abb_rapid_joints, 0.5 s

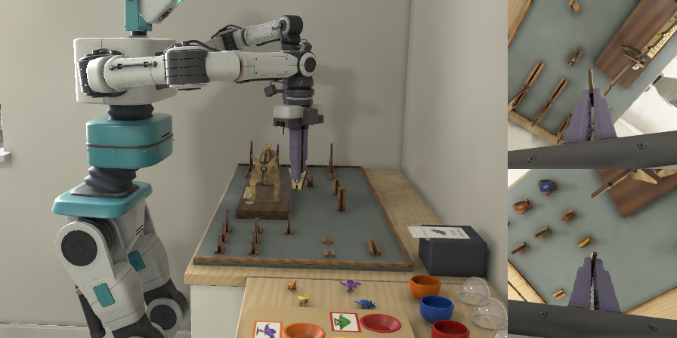R joints 97 38 -94 86 -85 90 -94, 521 -203 156, 0 0 -100, 60 80 0, 5. L joints 114 54 -98 98 -75 99 3, 457 290 256, 0 0 -100, -66 -75 -1, 6. Torso joints 361. Base. Camera 612 -1636 466, -13 97 -20, 99 14 1
T_ROB_R: MoveAbsJ [96.5,37.5,-94.3,86.4,-85.1,90.0,-94.5], vmax, fine, tool0;
T_ROB_R: g_MoveTo 5.4;
T_ROB_L: MoveAbsJ [114.0,54.4,-98.5,98.5,-74.9,99.0,3.2], vmax, fine, tool0;
T_ROB_L: g_MoveTo 5.6;
Set_torso [360.6];
Set_base [0.0,0.0,0.0];

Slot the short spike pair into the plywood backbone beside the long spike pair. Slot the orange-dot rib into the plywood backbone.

T_ROB_R: MoveAbsJ [98.0,37.2,-91.9,95.8,-83.2,92.4,-106.2], vmax, fine, tool0;
T_ROB_R: g_MoveTo 0.4;
T_ROB_L: MoveAbsJ [117.7,46.4,-97.0,102.8,-68.3,98.6,37.0], vmax, fine, tool0;
T_ROB_L: g_MoveTo 0.4;
Set_base [0.0,0.1,0.0];
